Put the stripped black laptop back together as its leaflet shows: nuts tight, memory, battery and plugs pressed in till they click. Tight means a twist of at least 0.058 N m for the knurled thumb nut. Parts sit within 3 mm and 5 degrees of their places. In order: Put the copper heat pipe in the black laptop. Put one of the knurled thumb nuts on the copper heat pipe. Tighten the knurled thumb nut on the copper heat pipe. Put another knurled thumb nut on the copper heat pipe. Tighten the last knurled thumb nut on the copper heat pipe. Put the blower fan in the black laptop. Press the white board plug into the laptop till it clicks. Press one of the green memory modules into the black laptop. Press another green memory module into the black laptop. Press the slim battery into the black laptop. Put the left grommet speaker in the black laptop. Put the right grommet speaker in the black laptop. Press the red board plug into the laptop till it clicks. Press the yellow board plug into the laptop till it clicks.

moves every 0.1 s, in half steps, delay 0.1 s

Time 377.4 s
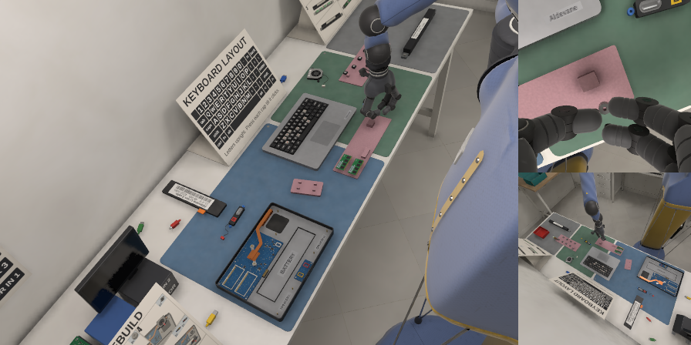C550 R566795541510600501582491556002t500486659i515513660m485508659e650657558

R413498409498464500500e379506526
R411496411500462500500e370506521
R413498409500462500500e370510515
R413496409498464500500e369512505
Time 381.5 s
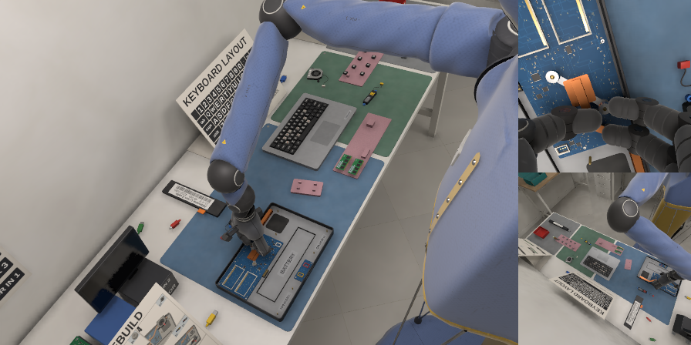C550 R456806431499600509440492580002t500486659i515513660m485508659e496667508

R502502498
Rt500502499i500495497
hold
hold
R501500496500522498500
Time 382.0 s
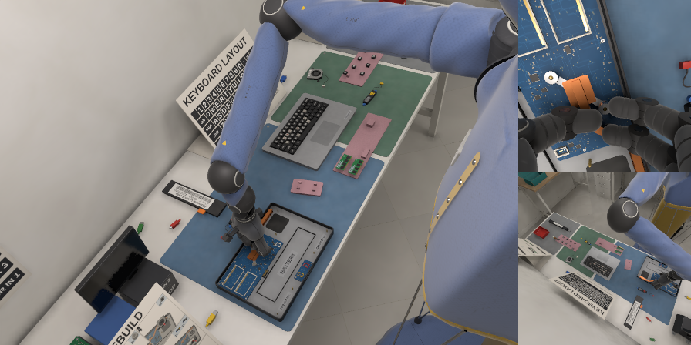C550 R456807431499600509440492580002t500486658i515513661m485508659e496667508

R503500493500548498500
R503500493498574498500
R502500491496594499500
R502498491494602501500
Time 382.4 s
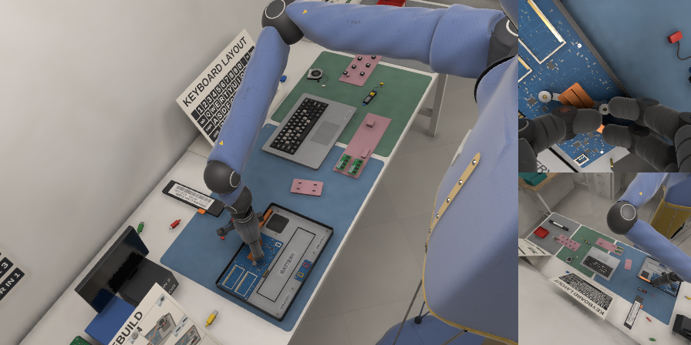C550 R456807430504600506489495599002t500486658i515513660m485508659e498673510

R500498492494602501500e524536520
R498500492494602501500e527536521
R498498492496602503500e529538523
R497498494496600503500e531538523
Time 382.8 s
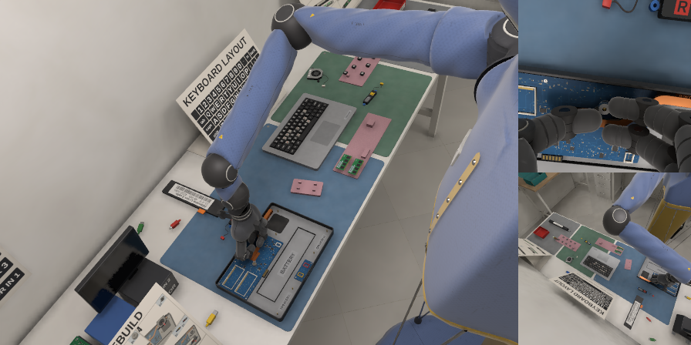C550 R456807428504600499563498578002t500485659i515512660m485508659e504681514

R497498494496598503500
R497498496499596504500
R495498497499594504500
R495500497498594502500
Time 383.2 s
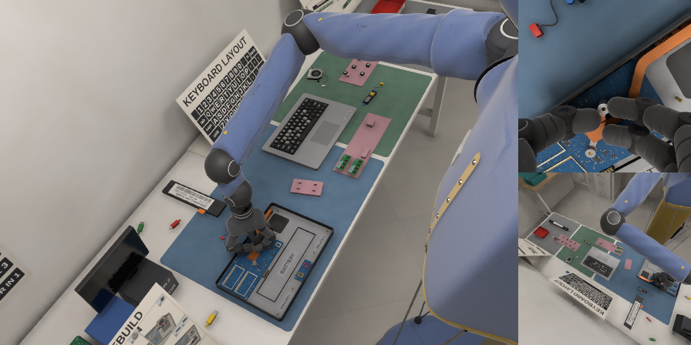C550 R455807427499600496599501514003t500485659i515512660m485508659e509688518

R496500499498592500500e513524504
R496500501500592500500
R496498501500594500500
R496498503500594500500
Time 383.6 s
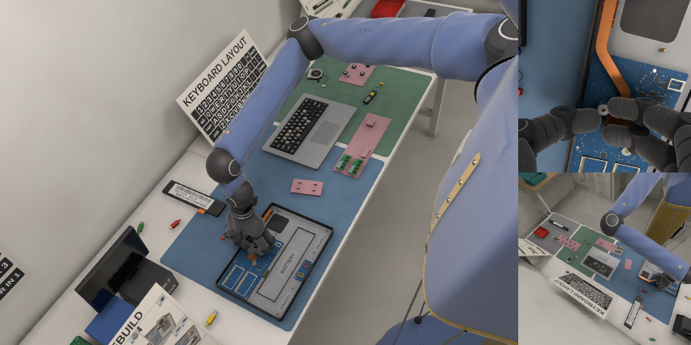C550 R454807427497600497589501454003t500485659i515512660m485508659e511692518

R497498505498594500500
R499498504496596501500
R501498504494596503500e520522508
R501498504494594509500
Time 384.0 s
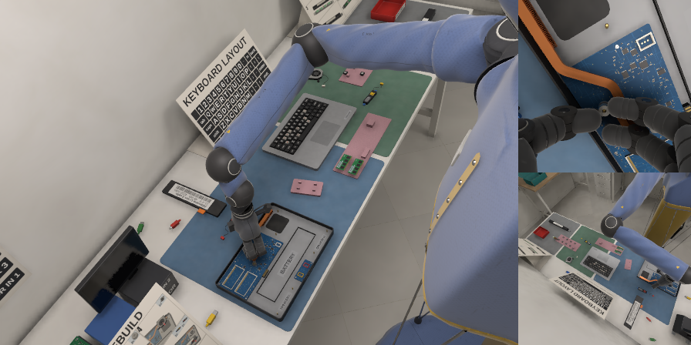C550 R453807428494600498526499403003t500485659i515512660m485508659e515699519

R503498506494592511500
R505498505496590509500
R503498504497590505500t500503499
R500500502496586503500e496514491
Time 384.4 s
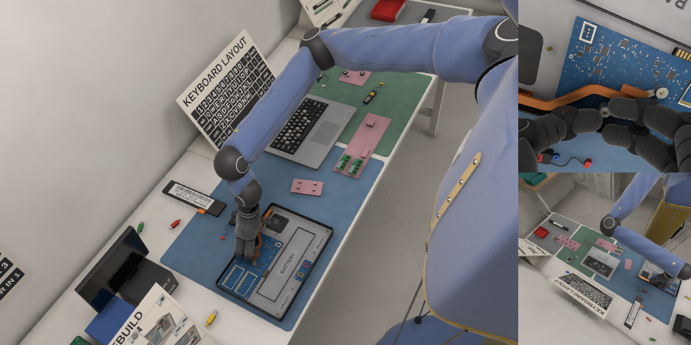C550 R453807429487599501465496406002t500486658i515512660m485508659e518703520

R500498502496580503500e486492492
R502498502496580503500e478476492
R503498504496580501500e478474492
R503498504494582501500e478470494
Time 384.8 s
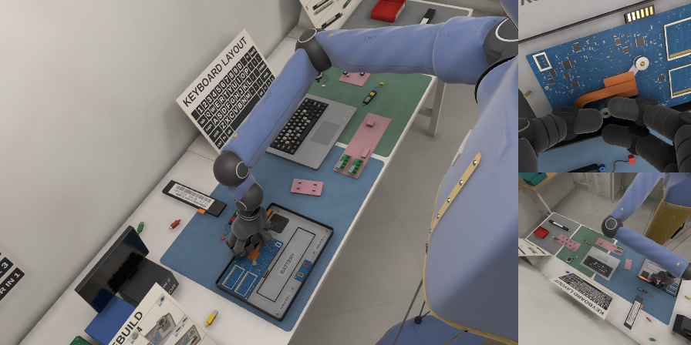C550 R454807430488599506413493452001t500487659i515513660m485508659e514701517

R505500503494584499500
R507500503490590500500e504508499
R507500503490590502500e507506503
R506498501494574501500e492484500
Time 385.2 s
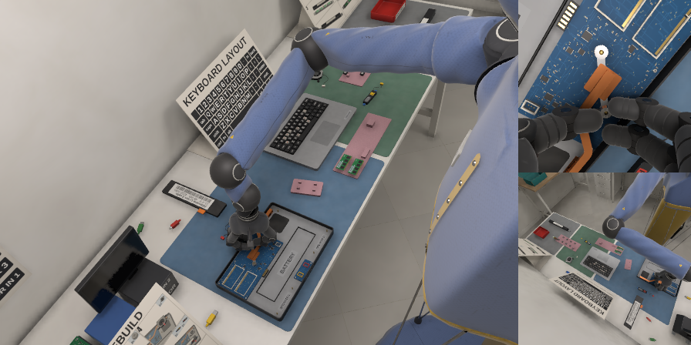C550 R455807431492599507402491518001t500487659i515513660m485508659e513700516

R506498499498552500500e476462494
R504500499500526500500
hold
hold
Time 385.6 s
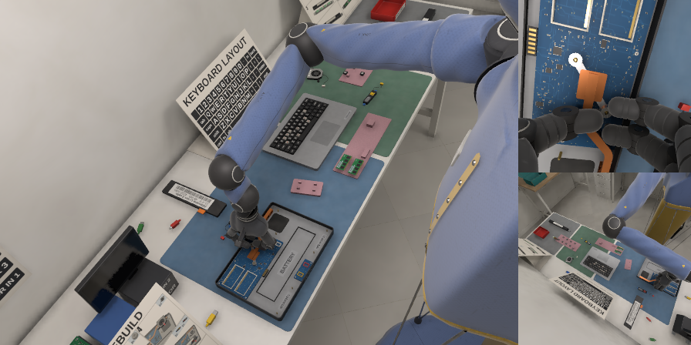C550 R455807430494600507409491541001t500487658i515513660m485508659e510696516

Rt500501499i500497498
Rt500501500i500499500
Rt500499500i500501500m500501500
Rt500497500i500503500m500503500
Rt500495500i500504500m500504500
Rm500504500
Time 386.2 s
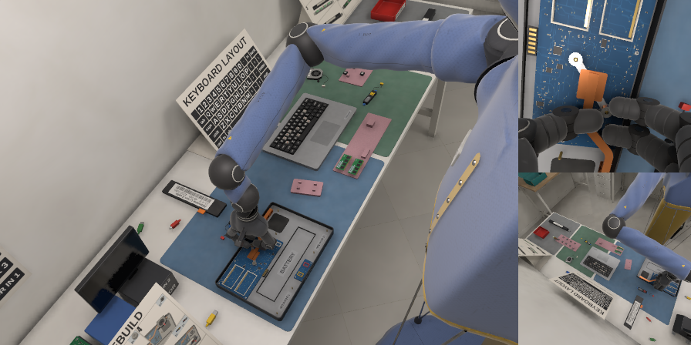C550 R455807431494600507409491541002t500487658i515514660m485509658e510696516

R502498498t500496501
Rt500497501
Rt500497501
R502496498t500497502e494486499
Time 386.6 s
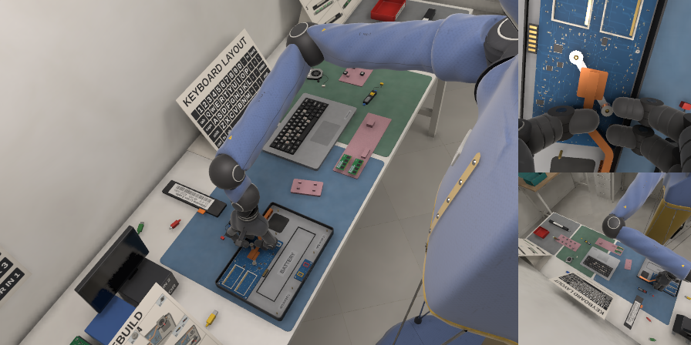C550 R455807431494600507409491541010t500483657i515517660m485513659e510695516

R500494498500494500500e492476502
R498494500500474500500e499482506
R498496500502450500500t500501500m500502501
R496496501506426499500
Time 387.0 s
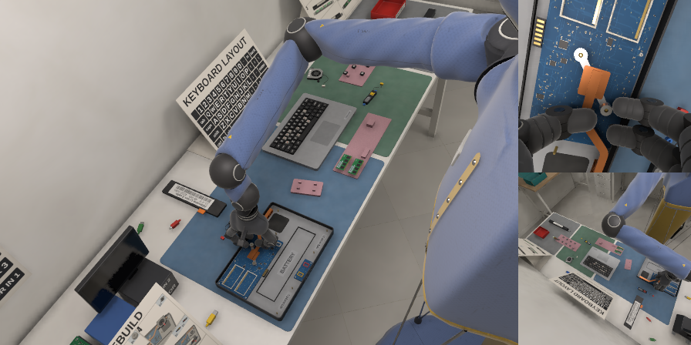C550 R455807431493599507403491521012t500481659i515517660m485513659e509691517

R493496497510410498500e490474500
R495496495510406500500m500502501
R497496494510408500500i500499500
R497498496508410498500e502480510
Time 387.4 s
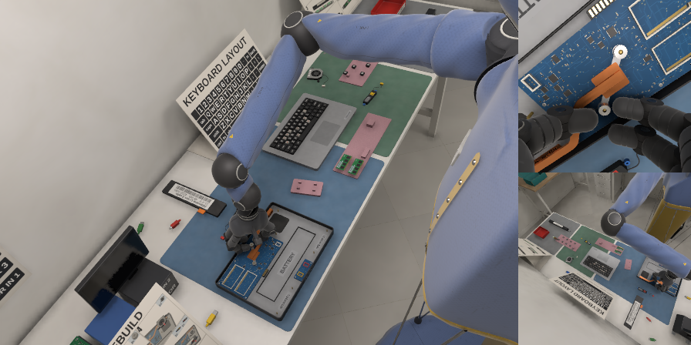C550 R453806431488599507412493453012t500482659i515517660m485515660e507686517

R497498496504412497500
R497496494504412497500e507476517
R499496494504410499500
R500498492504408497500e499474506
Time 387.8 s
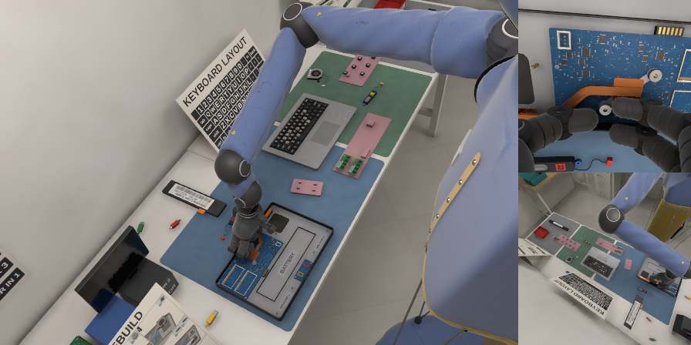C550 R453806430487599501462496408012t500482659i515516660m485516660e508681519

R500498492505408493500e489470498
R498496492504410489500e481470487
R501498494506408491500e479470484
R503496493507406495500
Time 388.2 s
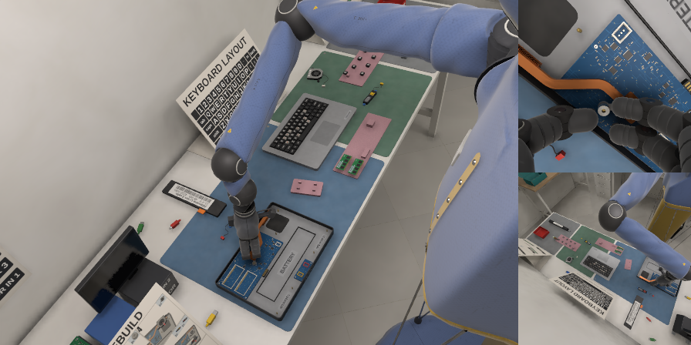C550 R453806429493600498522499403012t500482659i515516660m485516660e505675518

R505498493506404497500e481468485
R505496493504404499500
R505496495502404502500
R505498495500404502500e491468494
